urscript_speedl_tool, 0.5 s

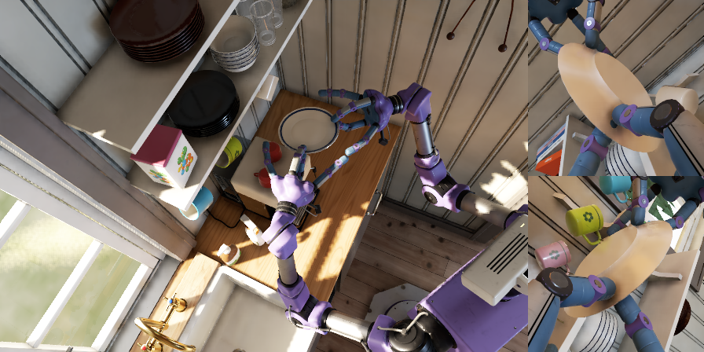R 61 1054 680, -95 -11 -28, 10 -99 3, 5, tips 0 -14 176, 116 0 177, 0 11 177, -116 0 177. L -45 1047 576, 27 4 96, -1 100 -4, 0, tips 0 8 177, 127 0 173, 0 -10 178, -116 0 177. Camera 2530, -14 89 43, 99 15 0

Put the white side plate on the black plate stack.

speedl(in_tool([0.000, 0.000, 0.000, 0.00, 0.00, 0.00]), a=5) # right
rq_move(240) # right
set_thumb([0.000, -0.004, 0.005]) # right
set_index([0.035, 0.000, -0.018]) # right
set_middle([0.000, 0.010, 0.002]) # right
set_ring([-0.034, 0.000, -0.018]) # right
speedl(in_tool([0.000, 0.000, 0.000, 0.00, 0.00, 0.00]), a=5) # left
rq_move(255) # left
set_thumb([0.000, 0.000, 0.000]) # left
set_index([0.000, 0.000, 0.000]) # left
set_middle([-0.002, 0.002, -0.001]) # left
set_ring([0.000, 0.000, 0.000]) # left
